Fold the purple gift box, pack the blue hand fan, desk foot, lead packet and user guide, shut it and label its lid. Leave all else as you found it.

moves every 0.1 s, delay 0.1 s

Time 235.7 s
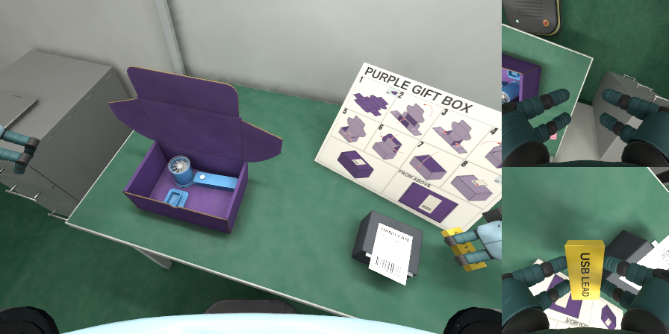C558 R607639283483598506404485477035t519474611i519525611m481525611r481474611e622544216 L378608314500600500400500495037t519527611i519474611m481473611r481527611e370553237 E500557

R421495523501494503500
R421495521501494502500
R421495520502494501500
R421495519502494501500
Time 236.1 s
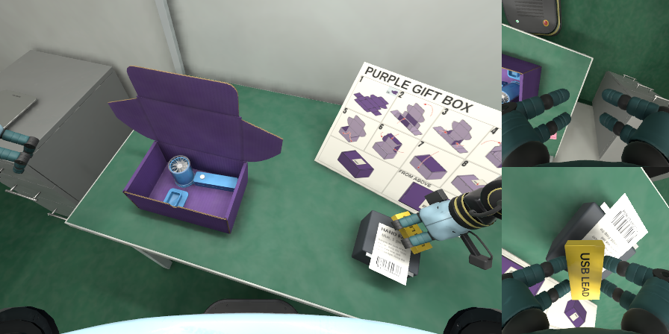C558 R581638291479598505406482470035t519474611i519525611m481525611r481474611e625549228 L378607314500600500400500495037t519527611i519474611m481473611r481527611e370553237 E500557

R421495517502494500500e492529566
R421494516502495500500
R421494514502495499500
R421494513502495498500
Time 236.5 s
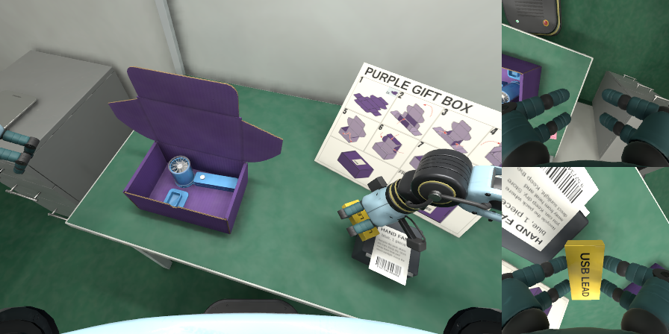C558 R558637297479598505408483464035t519474611i519525611m481525611r481474611e623560249 L378608314500600500400500495037t519527611i519474611m481473611r481527611e370552237 E500557

R420493511501495498500
R420492509502495497500e444524572
R419492507502495497500e435517568
R419493505502495496500
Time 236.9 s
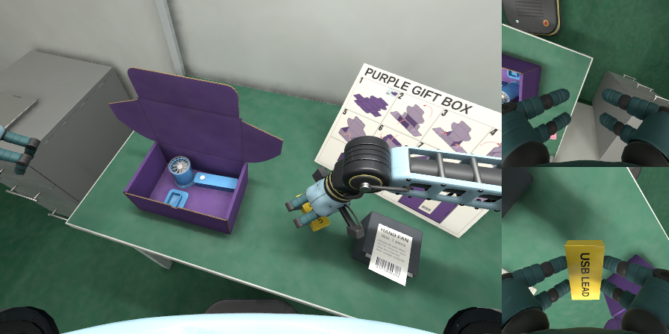C558 R528635302482598506410486458035t519474611i519525611m481525611r481474611e610570274 L378608313500600500400500495037t519527611i519474611m481473611r481527611e370553237 E500557

R419493504501496495500
R420493503501496495500
R421493501502496495500
R424493499502496495500
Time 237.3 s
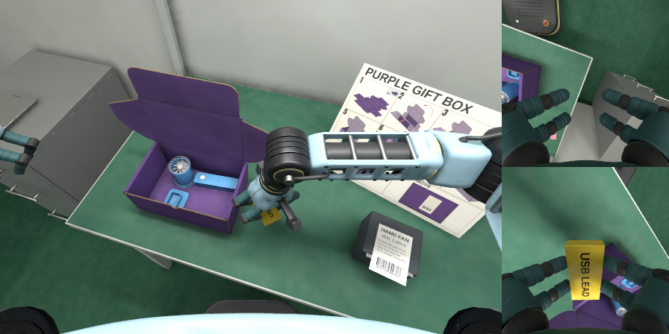C558 R504633303488599506412492454035t519474611i519525611m481525611r481474611e584574293 L378608313500600500400500495037t519527611i519474611m481473611r481527611e370553237 E500557

R433494498501496495500
R446496498501497496500
R466498498
hold
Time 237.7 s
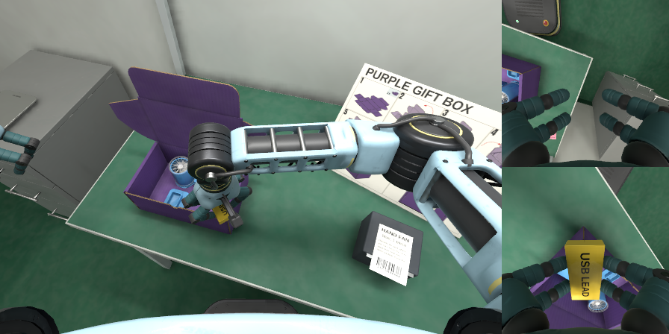C558 R480631303494600507414499450035t519474611i519525611m481525611r481474611e557574299 L378608313500600500400500495037t519527611i519474611m481473611r481527611e371553237 E500557

hold
hold
hold
hold
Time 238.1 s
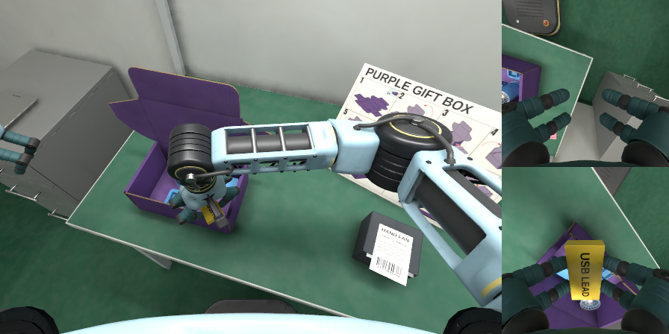C558 R473631303495600507414500449035t519474611i519525611m481525611r481474611e553574299 L378608313500600500400500495037t519527611i519474611m481473611r481527611e371553237 E500557

hold
R501499499
hold
L502498499
hold
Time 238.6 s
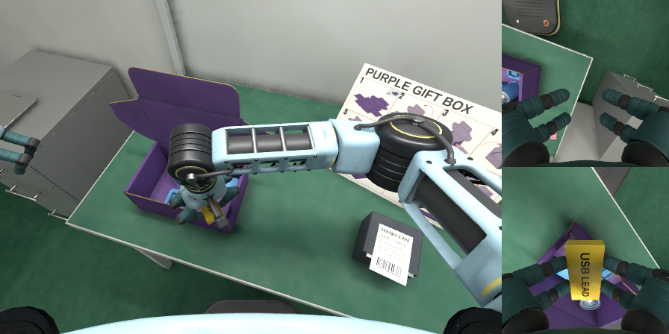C558 R474631303495600507414500449035t519474611i519525611m481525611r481474611e553574299 L378608313500600500400500495037t519527611i519474611m481473611r481527611e371553237 E500557

hold
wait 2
B499504494
B499511484
B498520471
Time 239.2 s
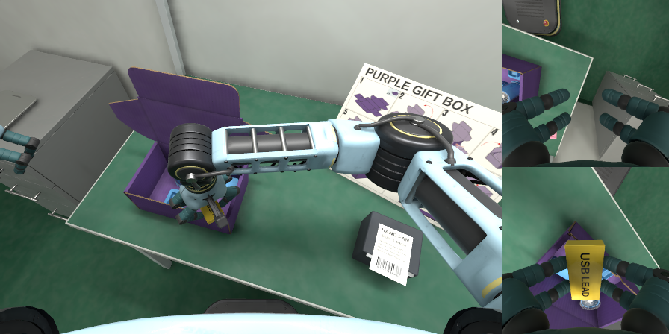C558 R473631303495600507414500449035t519474611i519525611m481525611r481474611e553574298 L378608313500600500400500495037t519527611i519474611m481473611r481527611e370553237 E500557

B497529460
B496536450
B496543441
B496548432
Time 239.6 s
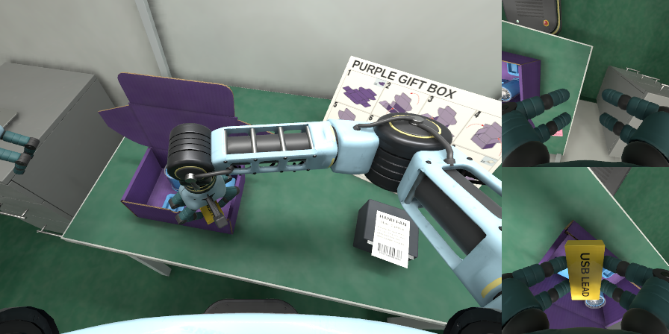C558 R473631303495600507414500449035t519474611i519525611m481525611r481474611e552574299 L378608313500600500400500495037t519527611i519474611m481473611r481527611e370553237 E500557

B496553425
B497556421
B497558418
L501500499 B497559417
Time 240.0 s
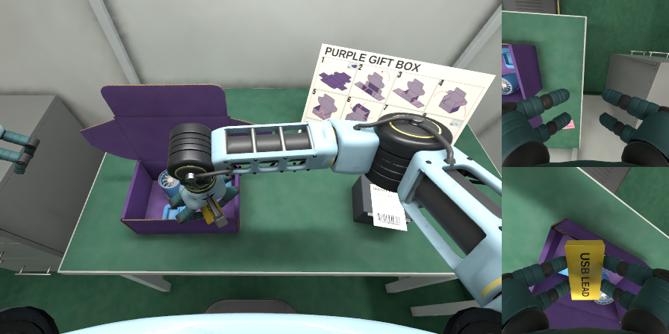C558 R473631304495600507414500449035t519474611i519525611m481525611r481474611e552574299 L378608313500600500400500495037t519527611i519474611m481473611r481527611e370553237 E500557

B496558417
B496557420
B496553425
B496549431
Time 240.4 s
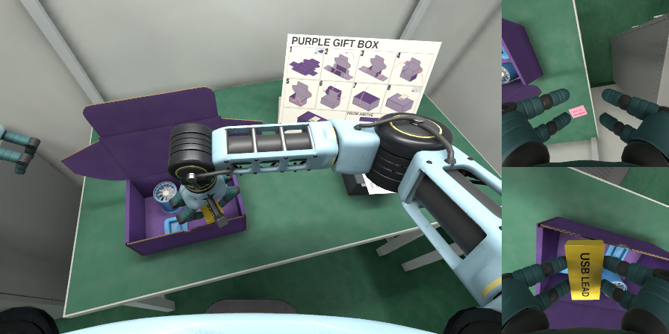C558 R474631304495600507414500449035t519474611i519525611m481525611r481474611e553574297 L378608313500600500400500495037t519527611i519474611m481473611r481527611e369553240 E500557

B497544438
B497538447
B497530457
B497522469
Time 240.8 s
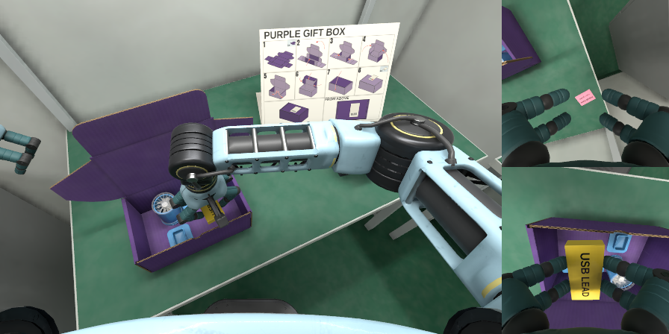C558 R474631304495600507414500449035t519474611i519525611m481525611r481474611e554574299 L379608313500600500400500495037t519527611i519474611m481473611r481527611e371553237 E500557

R502499498500500500500 B498513481
R502499499 B499505492
hold
hold
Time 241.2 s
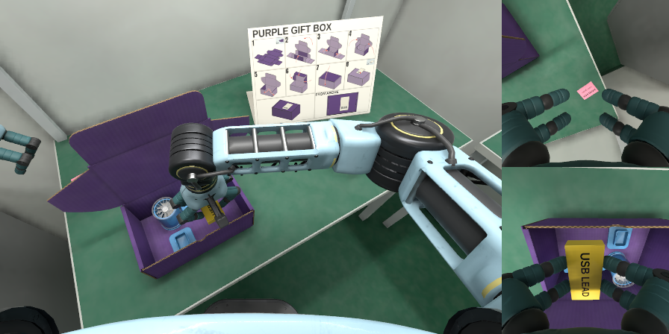C558 R474631303495600507414500449035t519474611i519525611m481525611r481474611e554574299 L379608313500600500400500495037t519527611i519474611m481473611r481527611e372553237 E500557

hold
hold
hold
hold
